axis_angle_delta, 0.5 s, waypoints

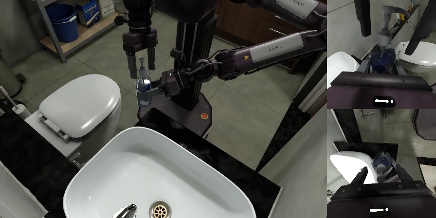R 416 107 214, 30 29 -91, -95 -2 -32, 82. L 441 126 146, 65 -66 -37, -75 -51 -42, 60. Camera 808 470 729, -48 -34 -81, -60 80 2

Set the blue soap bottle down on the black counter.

right position: 0.0 0.0 0.0; rotation: -0.30 -0.29 0.91 33.5
left position: 0.0 0.0 0.0; gripper: 5.0
